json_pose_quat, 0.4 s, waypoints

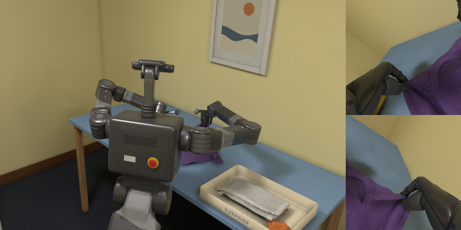R 653 -149 870, 18 9 -98, 88 43 20, 0, tips 14 43 124, 22 51 126, 8 52 128, -12 47 122, -28 49 109. L 558 85 869, 19 5 -98, -95 -24 -20, 0, tips 17 -42 125, 23 -53 126, 8 -50 126, -13 -47 122, -28 -49 109. Base. Camera -1161 -408 1721, 89 22 -40, 26 -97 3
{"right": {"position": [0.653, -0.149, 0.870], "rotation": [0.053, 0.527, 0.844, 0.084], "gripper": 0.000, "thumb": [0.014, 0.043, 0.124], "index": [0.022, 0.051, 0.126], "middle": [0.008, 0.052, 0.128], "ring": [-0.012, 0.047, 0.122], "little": [-0.028, 0.049, 0.109]}, "left": {"position": [0.558, 0.085, 0.869], "rotation": [0.078, -0.786, 0.611, -0.061], "gripper": 0.000, "thumb": [0.017, -0.042, 0.125], "index": [0.023, -0.053, 0.126], "middle": [0.008, -0.050, 0.126], "ring": [-0.013, -0.047, 0.122], "little": [-0.028, -0.049, 0.109]}, "base": [0.000, 0.000, 0.000]}

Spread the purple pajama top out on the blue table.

{"right": {"position": [0.684, -0.136, 0.843], "rotation": [0.031, 0.528, 0.847, 0.049], "thumb": [0.019, 0.074, 0.109], "index": [0.019, 0.032, 0.117], "middle": [0.005, 0.039, 0.120], "ring": [-0.012, 0.048, 0.122], "little": [-0.028, 0.048, 0.109]}, "left": {"position": [0.589, 0.097, 0.843], "rotation": [0.043, -0.788, 0.613, -0.033], "thumb": [0.019, -0.076, 0.108], "index": [0.019, -0.034, 0.118], "middle": [0.005, -0.038, 0.120]}}
